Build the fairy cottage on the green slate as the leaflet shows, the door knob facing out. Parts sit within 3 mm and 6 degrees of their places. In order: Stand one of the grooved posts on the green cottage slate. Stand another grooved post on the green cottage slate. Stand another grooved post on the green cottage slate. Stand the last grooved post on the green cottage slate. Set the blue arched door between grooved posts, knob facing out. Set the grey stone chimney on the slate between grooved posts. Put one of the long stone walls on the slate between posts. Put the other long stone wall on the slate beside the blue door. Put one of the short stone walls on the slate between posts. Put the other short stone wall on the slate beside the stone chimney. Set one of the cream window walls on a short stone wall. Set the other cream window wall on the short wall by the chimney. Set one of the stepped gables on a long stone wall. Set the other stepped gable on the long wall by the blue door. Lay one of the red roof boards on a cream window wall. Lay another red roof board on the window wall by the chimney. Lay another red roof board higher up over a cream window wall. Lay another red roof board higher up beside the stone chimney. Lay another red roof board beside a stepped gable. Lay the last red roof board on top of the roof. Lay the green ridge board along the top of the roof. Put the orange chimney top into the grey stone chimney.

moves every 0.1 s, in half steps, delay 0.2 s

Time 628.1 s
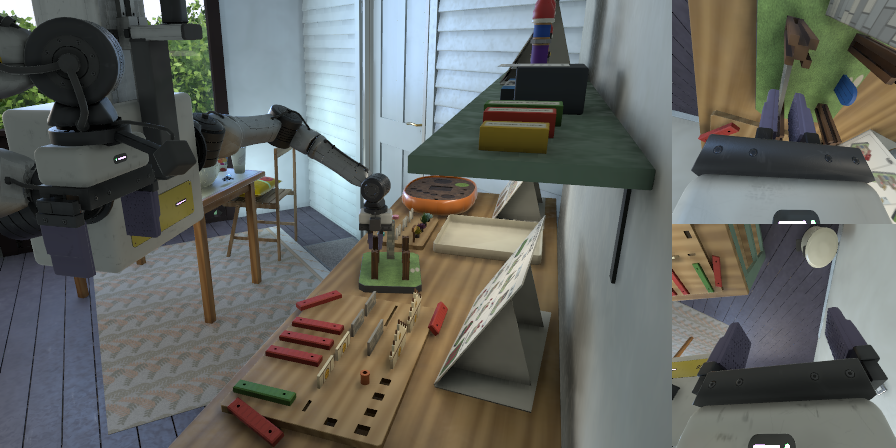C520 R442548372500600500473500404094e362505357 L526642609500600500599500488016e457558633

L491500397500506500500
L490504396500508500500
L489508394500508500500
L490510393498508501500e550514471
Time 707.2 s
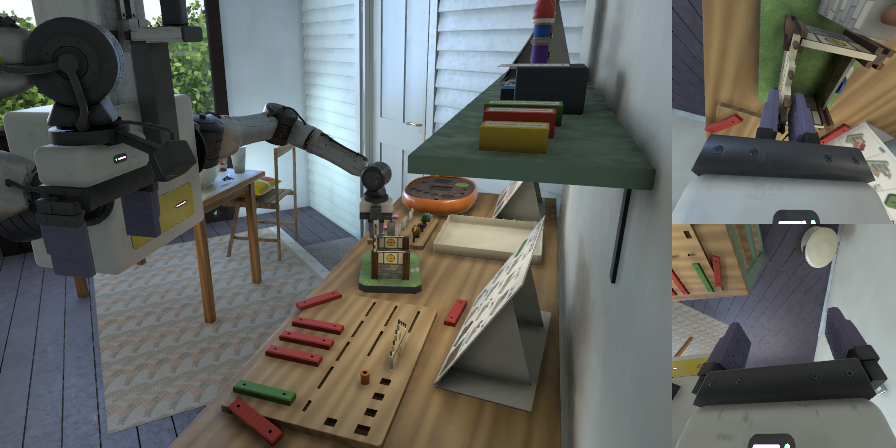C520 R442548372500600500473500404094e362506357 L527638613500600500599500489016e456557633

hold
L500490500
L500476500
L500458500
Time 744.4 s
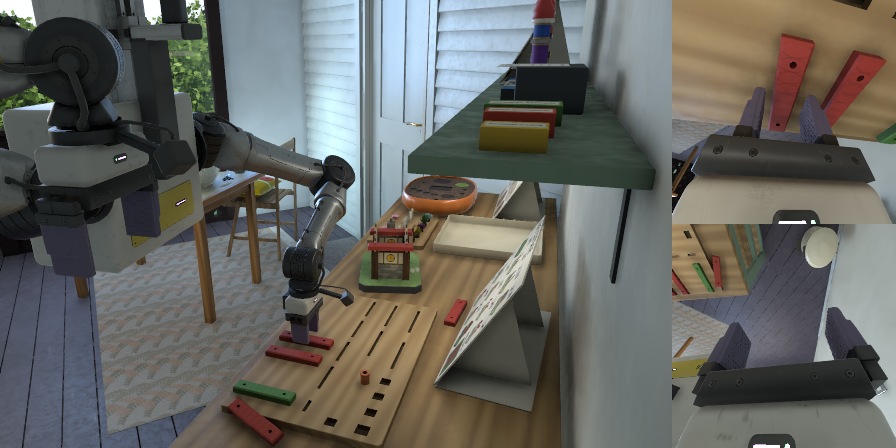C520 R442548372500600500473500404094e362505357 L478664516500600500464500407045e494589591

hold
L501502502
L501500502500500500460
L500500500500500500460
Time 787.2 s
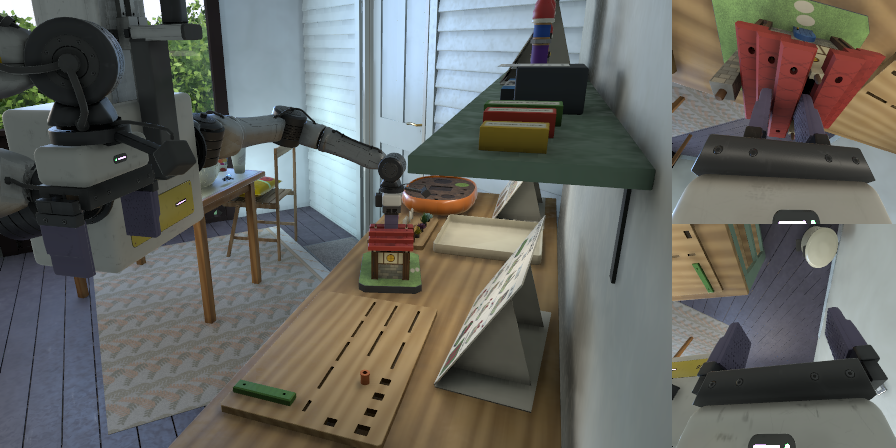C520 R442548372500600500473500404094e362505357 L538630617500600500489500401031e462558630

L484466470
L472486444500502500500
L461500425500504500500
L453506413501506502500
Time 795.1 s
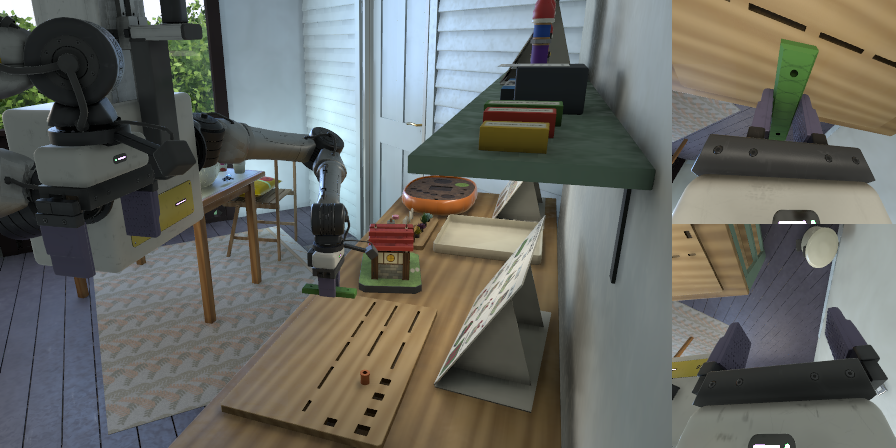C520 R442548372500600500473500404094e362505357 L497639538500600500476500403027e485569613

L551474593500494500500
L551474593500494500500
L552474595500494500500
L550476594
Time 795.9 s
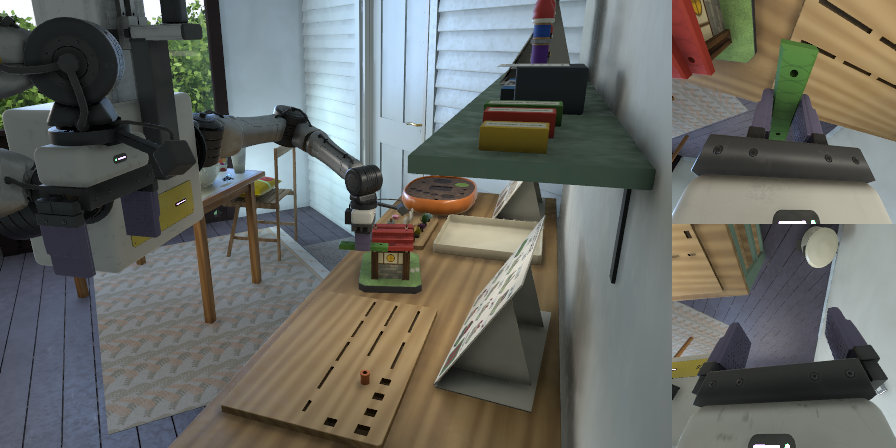C520 R442548372500600500473500404094e362505357 L520628579500600499484499401027e462557631

L552474595502494499500
L551476593502494499500
L549478590500494500500
L542488580
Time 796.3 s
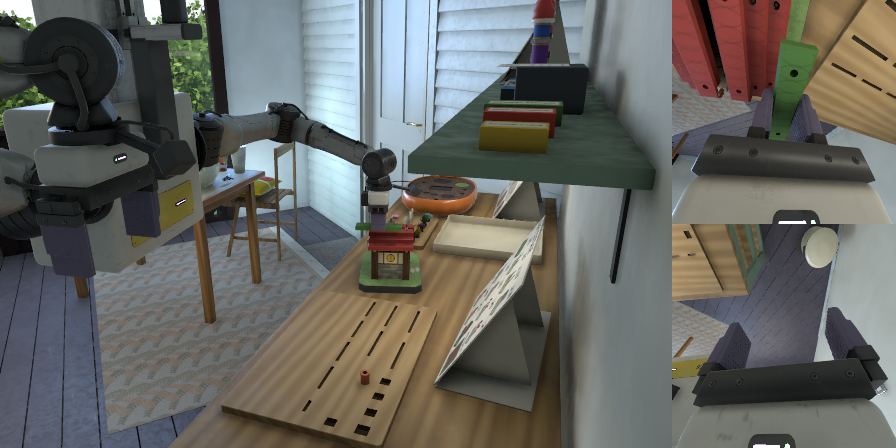C520 R442548372500600500473500404094e362505357 L530623598500600499488499401027e458556632

L535502563502496499500
L519516535
L507522514
L502518503
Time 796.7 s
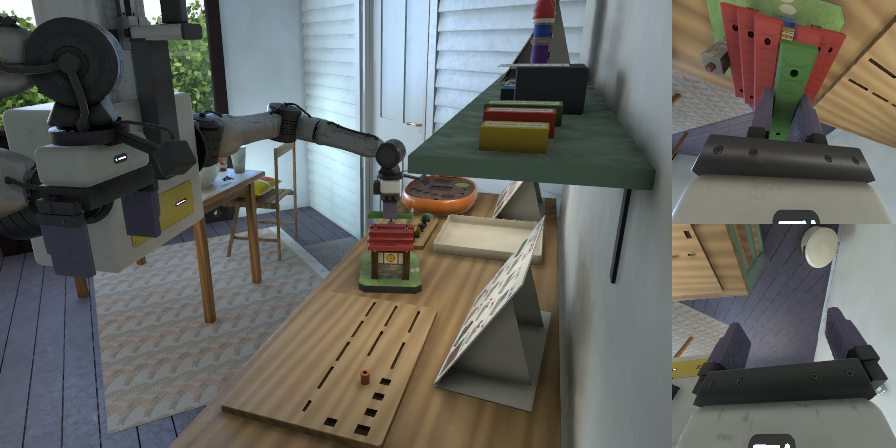C520 R442548372500600500473500404094e362505357 L537623611500600499491499400027e460556631

L500510500
L500504500
hold
hold
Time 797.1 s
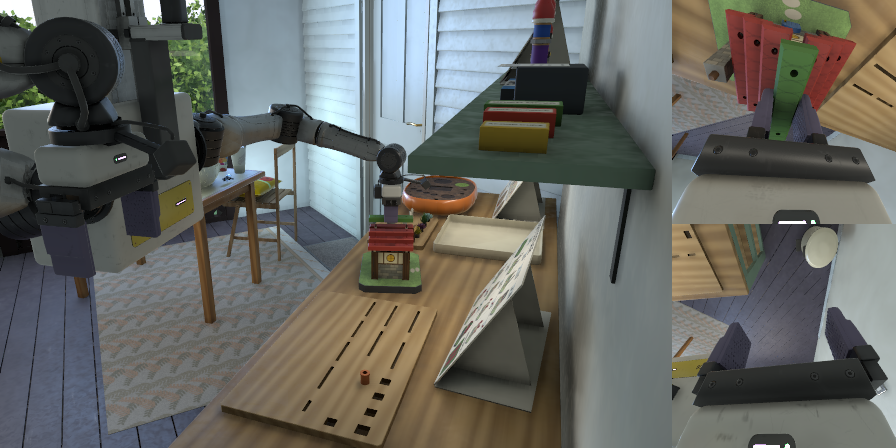C520 R442548372500600500473500404094e362505357 L537625612500600500491500400027e461557631

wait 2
L502502499
L502506499500502500500
L502508499
L502508499500502500500
L502510499
L500510500
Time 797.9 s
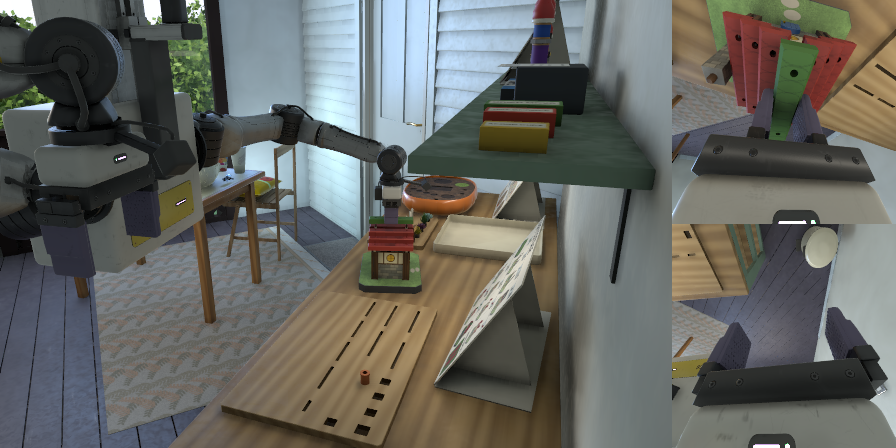C520 R442548372500600500473500404094e362505357 L538627612500600500490500401027e462557631

L500510500
L500510500
L500508500
L500508500
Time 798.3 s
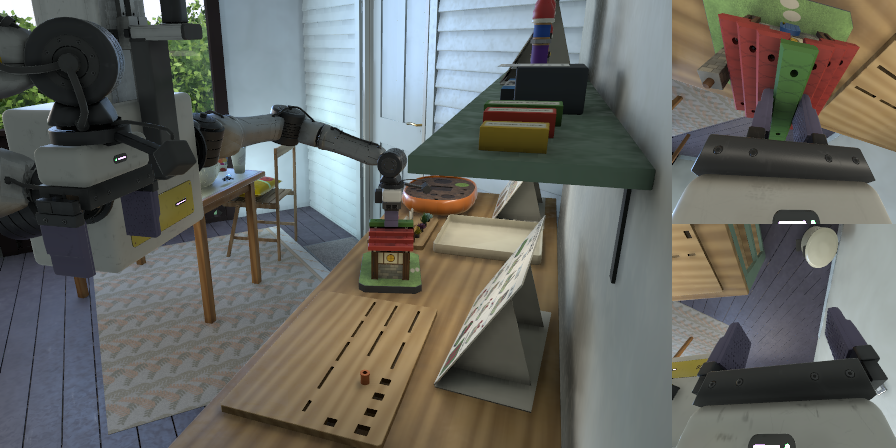C520 R442548372500600500473500404094e362505357 L538629612500600500490500401027e462558630

L500506500
hold
hold
L500502500500500500511
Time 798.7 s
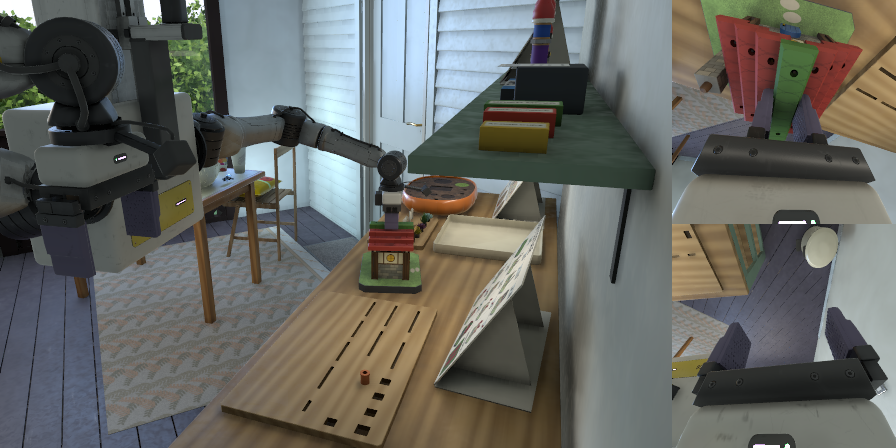C520 R442548372500600500473500404094e362505357 L538630612501600500490500401027e462558630

hold
hold
hold
hold
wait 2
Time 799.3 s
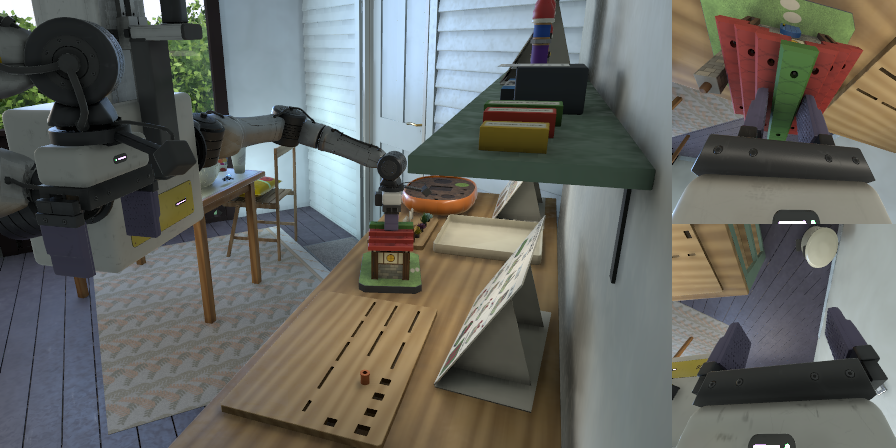C520 R442548372500600500473500404094e362505357 L538631612500600500490500401038e462558630

hold
L499490498
L499476498
L501460497
L498452489500500500497
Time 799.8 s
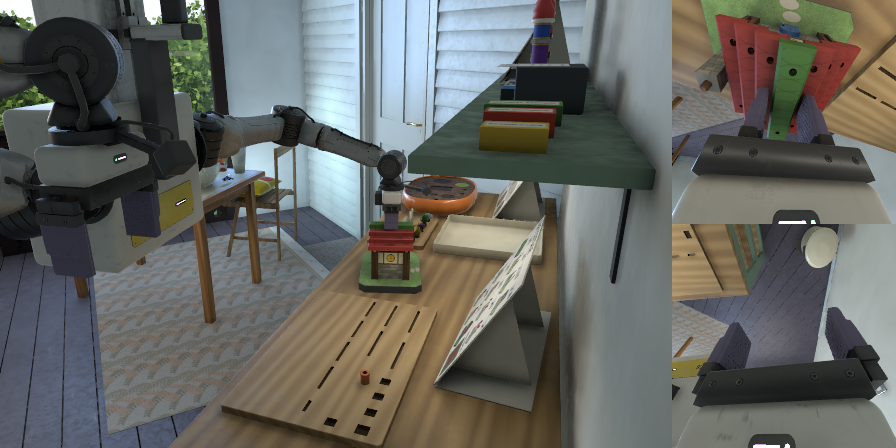C520 R442548372500600500473500404094e362505357 L538627611500600500489500401038e462557631

L494472466500498500500
L488498440
L484516416499496503500
L482522401498494501500
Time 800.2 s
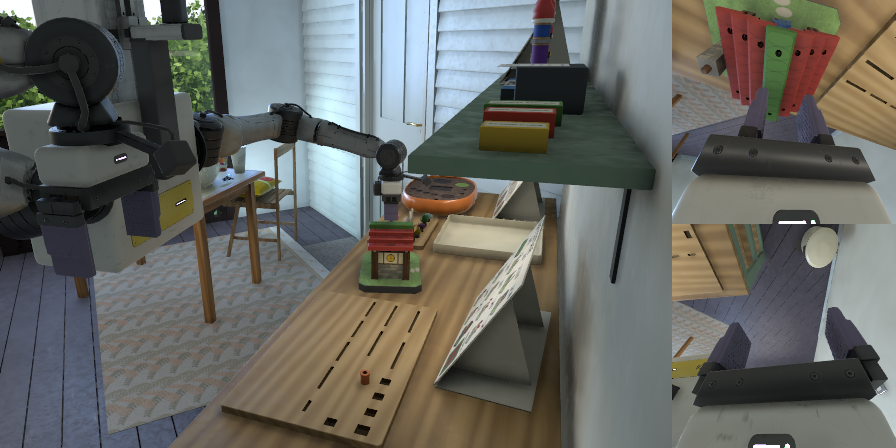C520 R442548372500600500473500404094e362505357 L536623602500600500491500400038e461557631

L480524395500494500500
L479524394500494500500
L479524394500494500500e541514475
L480522395500494500500
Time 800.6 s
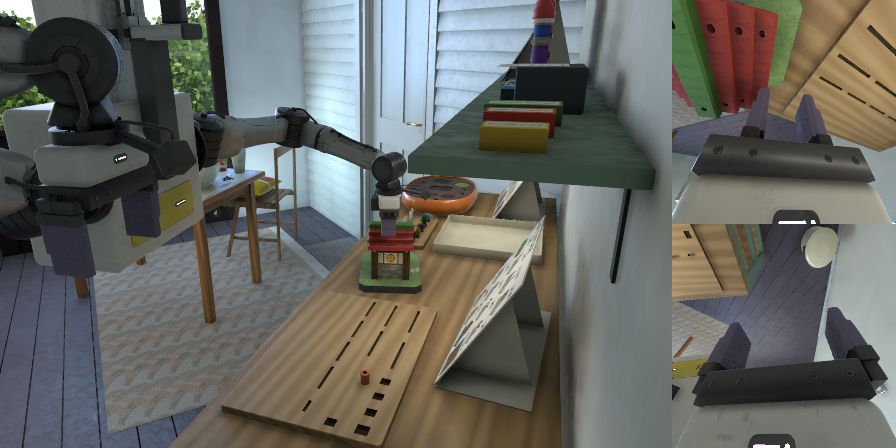C520 R442548372500600500473500404094e362505357 L532627582500600500495500400035e467560627

L481522394500494500500
L479524394498494501500
L479524394498494501500
L479524394500494500500
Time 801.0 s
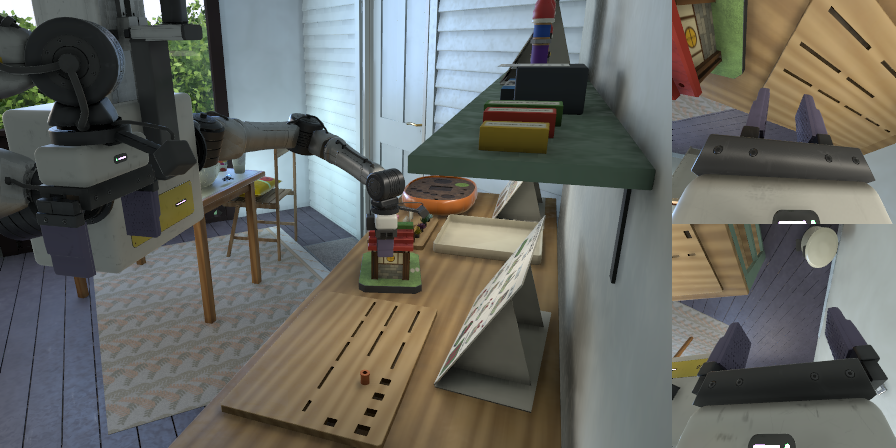C520 R442548372500600500473500404094e362505357 L527632558500600500500500400035e478564620

L479524394500494500500e554526441
L479524394500496500500e554524437
L480522395500496500500
L480522395500494500500
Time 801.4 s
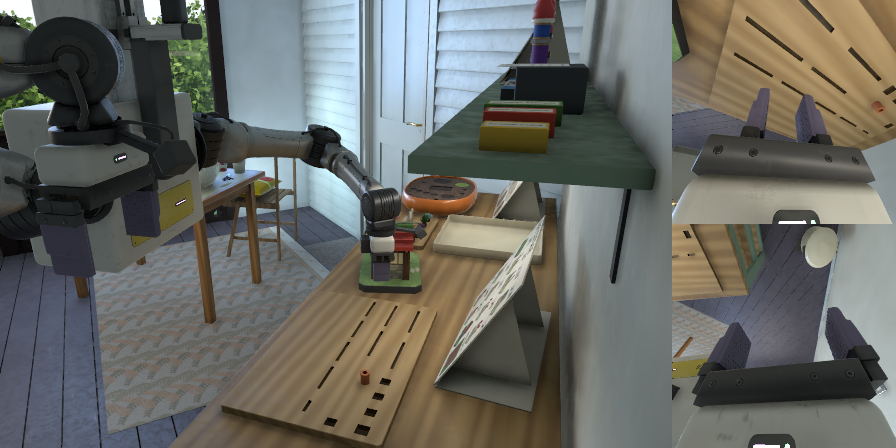C520 R442548372500600500473500404094e362505357 L522638532500600500504500400035e490571607

L480524393497494499500
L480524395497494499500
L480524395500494500500e538530409
L479524394500494500500e534526404
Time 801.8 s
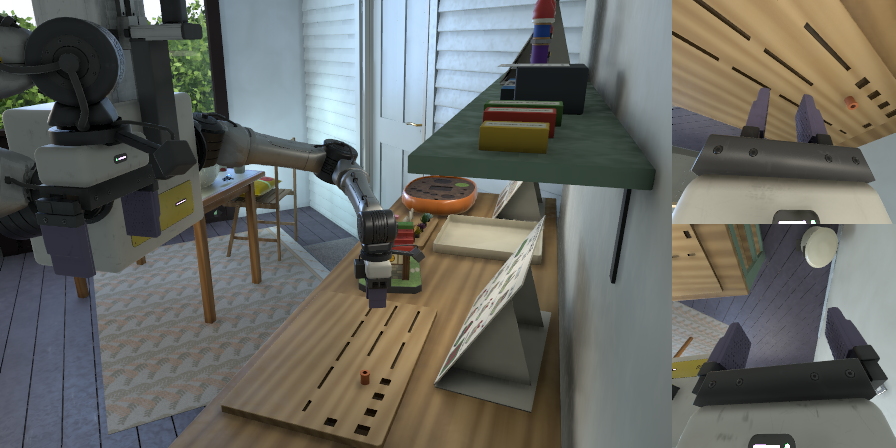C520 R442548372500600500473500404094e362505357 L518643512500600500509500400035e499579589

L479522394500494500500
L479524398500494500500
L482528409
L486532425499496498500
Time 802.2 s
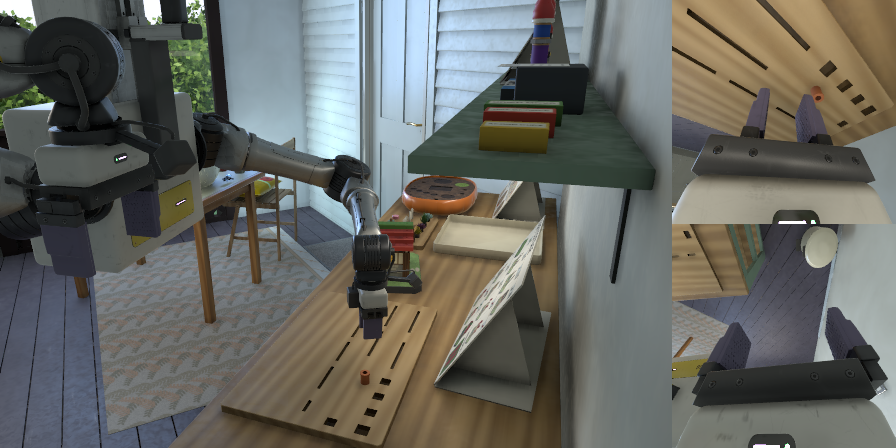C520 R442548372500600500473500404094e362505357 L513649486500600500514500401035e505586568

L491534455
L497534481
L499522496
L499510498
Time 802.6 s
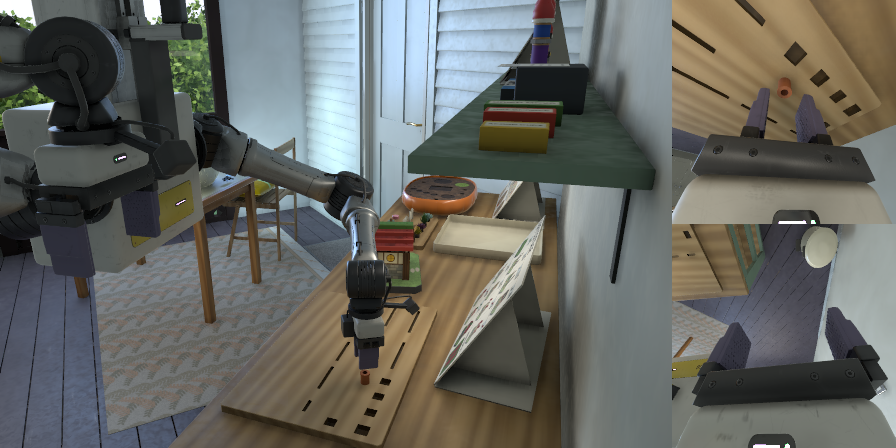C520 R442548372500600500473500404094e362505357 L511656477500600500516500401035e505591557

hold
hold
hold
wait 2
L500510500
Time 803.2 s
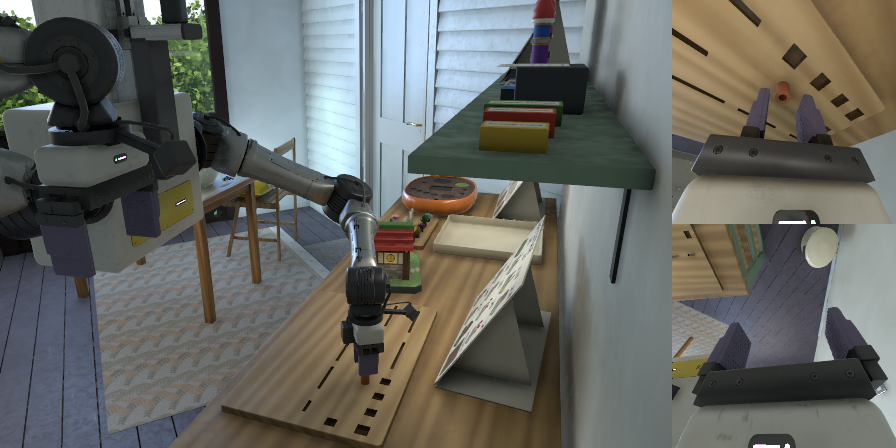C520 R442548372500600500473500404094e362505357 L511657477500600500515500401035e505592557

L498522501
L497532502e497510495
L498534501e496510493
L500524500
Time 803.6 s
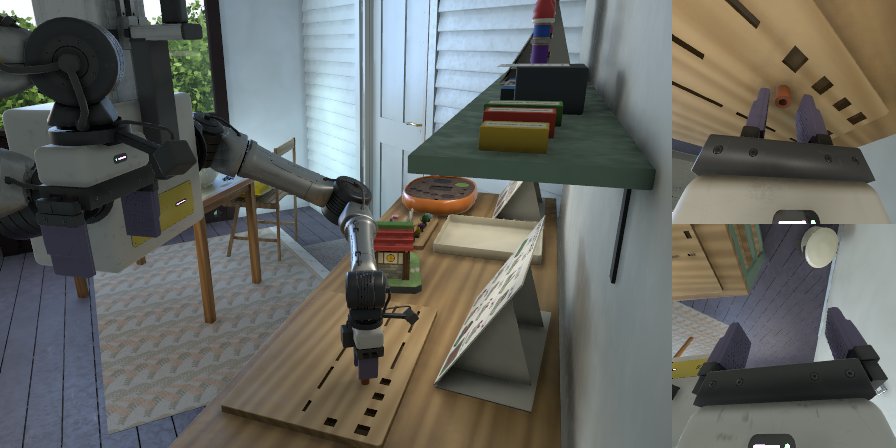C520 R442548372500600500473500404094e362505357 L511661477500600500515500401035e504594556

L500512500
L500506500
hold
L500500500
